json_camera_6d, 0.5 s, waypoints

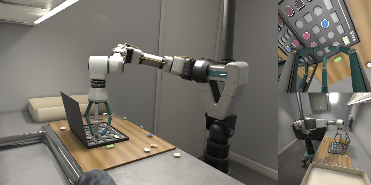R -177 178 870, -5 98 17, 90 12 -43, 32, tips 0 -22 200, 19 11 199, -20 11 199. Base. Camera 1228, 4 -98 -18
{"arm": {"position": [-0.177, 0.178, 0.870], "rotation": [0.442, -0.136, 0.887, 0.896, 0.118, -0.428], "gripper": 0.032, "thumb": [0.000, -0.022, 0.200], "index": [0.019, 0.011, 0.199], "middle": [-0.020, 0.011, 0.199]}, "base": [0.000, 0.000, 0.000]}

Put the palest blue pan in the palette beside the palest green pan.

{"arm": {"position": [0.028, 0.193, 0.809], "rotation": [0.525, -0.132, 0.841, 0.850, 0.125, -0.511], "gripper": 0.031, "thumb": [0.000, -0.022, 0.200], "index": [0.019, 0.011, 0.199], "middle": [-0.020, 0.011, 0.199]}, "base": [0.000, 0.000, 0.000]}
